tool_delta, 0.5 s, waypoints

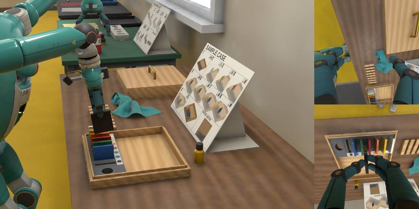R -171 470 1141, 12 99 9, -24 -6 97, 3, tips 0 -11 145, 12 9 146, -12 9 146. L -271 361 1759, 1 100 0, 100 -1 1, 110, tips 0 64 146, 12 -63 146, -12 -63 146. Base. Camera 638, 0 36 93, 100 0 0

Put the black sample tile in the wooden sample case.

R514425545501497500497t500516492i500488495m500489495 L500500500500500500501t500500500i500500500m500500500 B500500500
